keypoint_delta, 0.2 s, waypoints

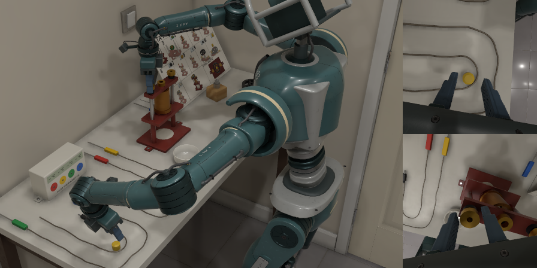R -174 925 1609, 0 100 0, 1 0 100, 38. L -249 1107 1105, 23 94 25, 75 0 -66, 40. Base. Camera 2021, 0 57 82, 100 0 0

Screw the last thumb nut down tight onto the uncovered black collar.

R500500500526500506473500493 L500500500 B500500500
